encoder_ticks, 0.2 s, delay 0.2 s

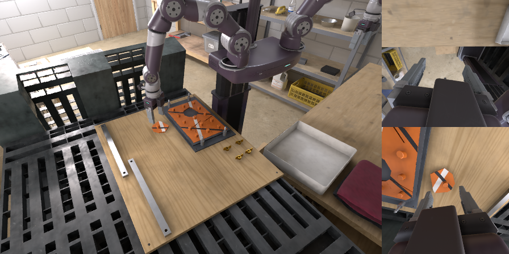R joints 104 44 20 100 3 15 -137, -22 -561 993, 0 0 -100, 51 -86 0, 66. L joints 65 28 -12 121 0 43 -66, 219 508 1207, 0 0 -100, 0 -100 0, 94. Torso joints 895. Base. Camera 822 -843 1672, -66 37 -65, 50 87 -1
3231,2551,2275,3191,2076,2218,490,66,2792,2367,1909,3428,2053,2537,1301,94,895,0,0,2048

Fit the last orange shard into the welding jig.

3224,2619,2289,3146,2046,2183,530,28,2792,2367,1909,3428,2053,2537,1301,94,896,0,0,2048
